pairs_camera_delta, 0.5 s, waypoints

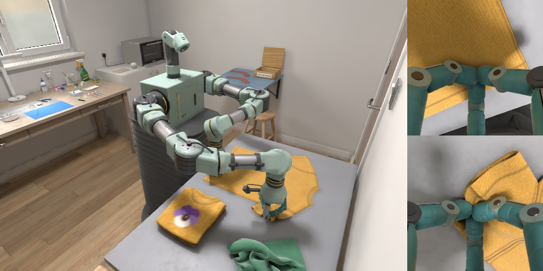R 238 287 873, 2 87 50, 57 -42 71, 0, tips 0 -12 139, 6 2 136, -5 3 136. L 52 172 1077, 2 87 50, -57 42 -71, 0, tips 0 10 138, 6 -1 136, -6 -2 136. Base. Camera 1483, -2 -87 -50

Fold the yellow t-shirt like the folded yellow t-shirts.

R: position x=+2 y=-3 z=+2 rotation rx=-0.1 ry=+0.0 rz=+0.0 thumb thumb_x=+0 thumb_y=+10 thumb_z=+2 index index_x=-8 index_y=-3 index_z=+2 middle middle_x=+8 middle_y=-4 middle_z=+2 | L: position x=+1 y=-1 z=+2 rotation rx=-0.1 ry=+0.0 rz=+0.0 grip=+25 thumb thumb_x=+0 thumb_y=+23 thumb_z=+11 index index_x=+7 index_y=-7 index_z=+8 middle middle_x=-8 middle_y=-7 middle_z=+8 | base forward=+0 left=+0 turn_left=+0.0
